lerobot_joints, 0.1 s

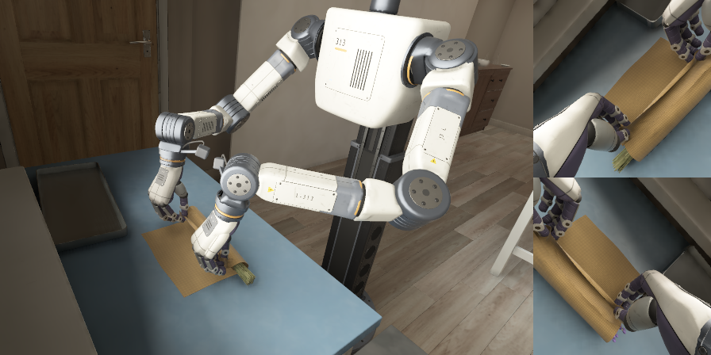R joints 38 16 -40 79 36 -88 23, 557 -95 43, -44 0 -90, 87 24 -42, 0, tips 16 41 123, 21 55 126, 5 55 125, -13 56 122, -29 58 110. L joints 47 23 -56 80 48 -80 31, 557 97 45, -43 0 -90, -88 24 42, 0, tips 15 -43 123, 23 -55 126, 4 -55 125, -13 -56 122, -28 -56 110. Torso joints 726. Base. Camera 895 590 556, -59 -67 -45, -78 61 11
{"right_j1.pos": 38.3, "right_j2.pos": 16.0, "right_j3.pos": -40.1, "right_j4.pos": 79.4, "right_j5.pos": 36.5, "right_j6.pos": -87.8, "right_j7.pos": 22.8, "right_grip.pos": 0, "right_thumb_x.pos": 15.8, "right_thumb_y.pos": 40.9, "right_thumb_z.pos": 122.9, "right_index_x.pos": 21.4, "right_index_y.pos": 55.1, "right_index_z.pos": 125.6, "right_middle_x.pos": 4.5, "right_middle_y.pos": 55.0, "right_middle_z.pos": 124.7, "right_ring_x.pos": -13.0, "right_ring_y.pos": 56.2, "right_ring_z.pos": 122.1, "right_little_x.pos": -29.4, "right_little_y.pos": 57.6, "right_little_z.pos": 109.8, "left_j1.pos": 46.7, "left_j2.pos": 23.5, "left_j3.pos": -56.4, "left_j4.pos": 80.1, "left_j5.pos": 48.3, "left_j6.pos": -80.2, "left_j7.pos": 31.3, "left_grip.pos": 0, "left_thumb_x.pos": 15.0, "left_thumb_y.pos": -42.8, "left_thumb_z.pos": 123.2, "left_index_x.pos": 23.4, "left_index_y.pos": -55.3, "left_index_z.pos": 126.3, "left_middle_x.pos": 3.8, "left_middle_y.pos": -54.9, "left_middle_z.pos": 124.8, "left_ring_x.pos": -12.8, "left_ring_y.pos": -55.7, "left_ring_z.pos": 122.5, "left_little_x.pos": -28.5, "left_little_y.pos": -55.8, "left_little_z.pos": 109.6, "t1.pos": 725.9, "forward.pos": 0.0, "left.pos": 0.0, "turn_left.pos": 0.0}

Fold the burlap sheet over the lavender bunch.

{"right_j1.pos": 38.8, "right_j2.pos": 15.9, "right_j3.pos": -40.1, "right_j4.pos": 78.5, "right_j5.pos": 36.0, "right_j6.pos": -86.8, "right_j7.pos": 22.4, "right_grip.pos": 26, "right_thumb_x.pos": 14.8, "right_thumb_y.pos": 25.9, "right_thumb_z.pos": 123.9, "right_index_x.pos": 20.4, "right_index_y.pos": 68.1, "right_index_z.pos": 124.6, "right_middle_x.pos": 3.5, "right_middle_y.pos": 67.0, "right_middle_z.pos": 124.7, "right_ring_x.pos": -12.0, "right_ring_y.pos": 64.2, "right_ring_z.pos": 121.1, "right_little_x.pos": -28.4, "right_little_y.pos": 65.6, "right_little_z.pos": 108.8, "left_j1.pos": 46.9, "left_j2.pos": 23.4, "left_j3.pos": -56.4, "left_j4.pos": 79.5, "left_j5.pos": 47.7, "left_j6.pos": -79.4, "left_j7.pos": 30.9, "left_grip.pos": 27, "left_thumb_x.pos": 15.0, "left_thumb_y.pos": -25.8, "left_thumb_z.pos": 124.2, "left_index_x.pos": 21.4, "left_index_y.pos": -69.3, "left_index_z.pos": 125.3, "left_middle_x.pos": 3.8, "left_middle_y.pos": -67.9, "left_middle_z.pos": 124.8, "left_ring_x.pos": -12.5, "left_ring_y.pos": -62.7, "left_ring_z.pos": 121.8, "left_little_x.pos": -28.4, "left_little_y.pos": -65.4, "left_little_z.pos": 110.1, "t1.pos": 725.9, "forward.pos": 0.0, "left.pos": 0.0, "turn_left.pos": 0.0}
